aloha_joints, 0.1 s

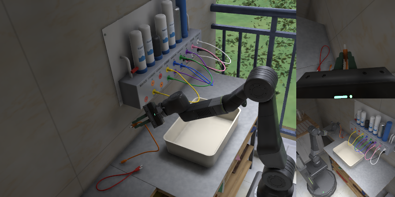R joints -5 21 96 -92 -29 23, 655 165 1154, 72 55 -42, 63 -26 74, 12. Torso joints 403. Base. Camera -32 890 1992, 52 -63 -58, -82 -55 -13
[-0.091, 0.373, 1.680, -1.604, -0.507, 0.403, 0.11, 0.403, 0.000, 0.000, 0.000]

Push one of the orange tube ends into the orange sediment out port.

[-0.102, 0.275, 1.694, -1.537, -0.418, 0.092, 0.00, 0.403, 0.000, 0.000, 0.000]
